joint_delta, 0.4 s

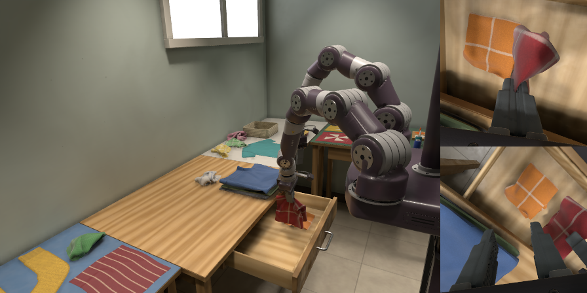R joints 14 28 25 101 1 26 -65, 425 -278 967, 0 1 -100, -77 64 1, 40. L joints -37 53 26 80 55 16 -17, 398 -127 846, 1 -29 -96, 1 96 -29, 3. Torso joints 789. Base. Camera 16 960 1485, 53 -79 -32, -84 -54 -7

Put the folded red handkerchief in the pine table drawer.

R500500500500500500499500 L511499580427607513385502 B500500500
